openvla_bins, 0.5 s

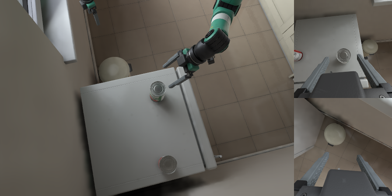R -297 -452 1149, -2 29 96, -56 -80 23, 80. L 89 -91 831, -54 36 76, -23 -93 28, 80. Base. Camera 1863, 1 -29 -96

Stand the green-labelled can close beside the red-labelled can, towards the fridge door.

127 139 166 128 128 128 255 128 139 166 128 128 128 255 128 128 128
